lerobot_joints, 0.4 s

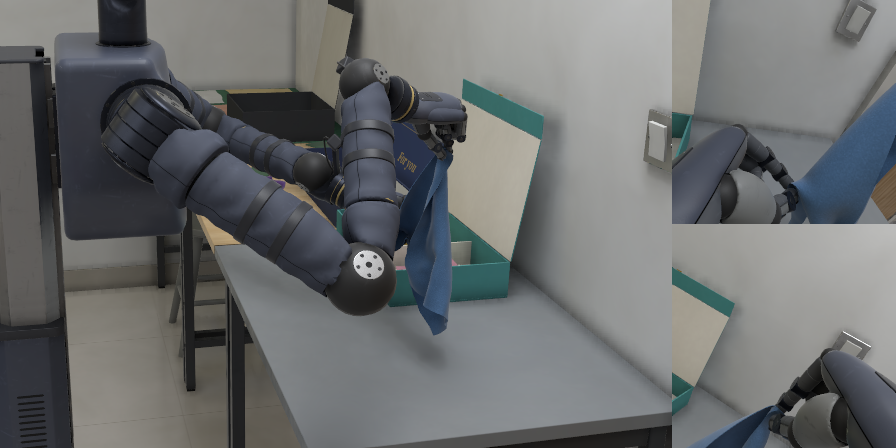R joints 53 29 -36 127 31 -89 52, 540 -70 1168, 37 30 -88, 90 14 42, 0, tips 15 40 125, 16 53 126, 6 45 63, -10 43 56, -22 42 51. L joints 46 51 -72 117 13 -27 117, 519 44 981, 12 -84 -52, -99 -9 -7, 0, tips 16 -41 123, 17 -56 124, 6 -45 63, -10 -43 56, -22 -42 51. Torso joints 741. Base. Camera -38 -1567 1556, 25 92 -31, 97 -25 2
{"right_j1.pos": 53.5, "right_j2.pos": 28.7, "right_j3.pos": -36.3, "right_j4.pos": 127.4, "right_j5.pos": 30.5, "right_j6.pos": -88.6, "right_j7.pos": 51.6, "right_grip.pos": 0, "right_thumb_x.pos": 14.8, "right_thumb_y.pos": 39.7, "right_thumb_z.pos": 125.1, "right_index_x.pos": 16.5, "right_index_y.pos": 52.6, "right_index_z.pos": 125.9, "right_middle_x.pos": 6.3, "right_middle_y.pos": 44.8, "right_middle_z.pos": 62.8, "right_ring_x.pos": -10.1, "right_ring_y.pos": 43.2, "right_ring_z.pos": 55.7, "right_little_x.pos": -21.9, "right_little_y.pos": 41.8, "right_little_z.pos": 50.8, "left_j1.pos": 46.4, "left_j2.pos": 51.5, "left_j3.pos": -72.2, "left_j4.pos": 116.9, "left_j5.pos": 13.3, "left_j6.pos": -26.9, "left_j7.pos": 116.5, "left_grip.pos": 0, "left_thumb_x.pos": 15.7, "left_thumb_y.pos": -41.4, "left_thumb_z.pos": 122.7, "left_index_x.pos": 16.6, "left_index_y.pos": -55.6, "left_index_z.pos": 124.3, "left_middle_x.pos": 6.5, "left_middle_y.pos": -44.7, "left_middle_z.pos": 63.0, "left_ring_x.pos": -10.1, "left_ring_y.pos": -43.4, "left_ring_z.pos": 55.7, "left_little_x.pos": -22.0, "left_little_y.pos": -42.1, "left_little_z.pos": 51.0, "t1.pos": 741.3, "forward.pos": 0.0, "left.pos": 0.0, "turn_left.pos": 0.0}

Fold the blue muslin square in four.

{"right_j1.pos": 53.4, "right_j2.pos": 28.7, "right_j3.pos": -36.2, "right_j4.pos": 127.4, "right_j5.pos": 30.6, "right_j6.pos": -88.5, "right_j7.pos": 51.6, "right_grip.pos": 0, "right_thumb_x.pos": 16.7, "right_thumb_y.pos": 56.7, "right_thumb_z.pos": 118.7, "right_index_x.pos": 19.2, "right_index_y.pos": 36.4, "right_index_z.pos": 119.7, "right_middle_x.pos": 6.3, "right_middle_y.pos": 44.8, "right_middle_z.pos": 62.7, "right_ring_x.pos": -10.3, "right_ring_y.pos": 43.5, "right_ring_z.pos": 55.6, "right_little_x.pos": -21.5, "right_little_y.pos": 41.8, "right_little_z.pos": 50.8, "left_j1.pos": 46.5, "left_j2.pos": 51.5, "left_j3.pos": -72.3, "left_j4.pos": 117.0, "left_j5.pos": 13.3, "left_j6.pos": -26.9, "left_j7.pos": 116.5, "left_grip.pos": 0, "left_thumb_x.pos": 16.3, "left_thumb_y.pos": -50.3, "left_thumb_z.pos": 119.5, "left_index_x.pos": 18.3, "left_index_y.pos": -46.3, "left_index_z.pos": 121.1, "left_middle_x.pos": 6.4, "left_middle_y.pos": -44.6, "left_middle_z.pos": 63.3, "left_ring_x.pos": -10.2, "left_ring_y.pos": -43.6, "left_ring_z.pos": 55.3, "left_little_x.pos": -21.5, "left_little_y.pos": -41.6, "left_little_z.pos": 51.6, "t1.pos": 741.3, "forward.pos": 0.0, "left.pos": 0.0, "turn_left.pos": 0.0}
